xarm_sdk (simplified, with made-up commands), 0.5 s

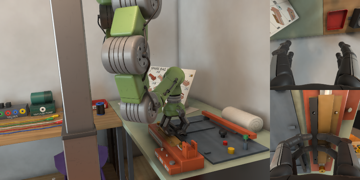R 282 10 55, 0 1 -100, -100 2 0, 10, tips 19 -13 130, 18 12 130, -18 12 130, -18 -13 131. L 184 770 329, 5 25 -97, -99 12 -2, 126, tips 18 74 147, 18 -74 147, -18 -74 147, -18 74 147. Base. Camera -116 -852 472, 25 94 -22, 96 -27 -6
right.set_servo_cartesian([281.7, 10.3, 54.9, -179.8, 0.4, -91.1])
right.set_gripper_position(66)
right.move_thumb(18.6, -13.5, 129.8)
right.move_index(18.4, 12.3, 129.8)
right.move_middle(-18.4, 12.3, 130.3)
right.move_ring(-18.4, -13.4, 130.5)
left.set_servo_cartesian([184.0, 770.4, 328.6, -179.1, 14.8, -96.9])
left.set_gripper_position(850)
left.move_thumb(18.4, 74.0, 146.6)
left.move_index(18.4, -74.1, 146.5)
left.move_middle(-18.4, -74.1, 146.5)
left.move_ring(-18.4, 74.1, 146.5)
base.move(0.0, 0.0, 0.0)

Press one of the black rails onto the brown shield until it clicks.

right.set_servo_cartesian([281.5, 10.1, 53.6, -179.8, 0.4, -91.1])
right.set_gripper_position(117)
right.move_thumb(18.6, -17.0, 130.1)
right.move_index(18.4, 16.2, 129.7)
right.move_middle(-18.4, 15.7, 130.3)
right.move_ring(-18.4, -17.8, 130.8)
left.set_servo_cartesian([184.1, 770.0, 328.8, -179.1, 14.9, -96.9])
base.move(-0.1, 0.0, 0.0)
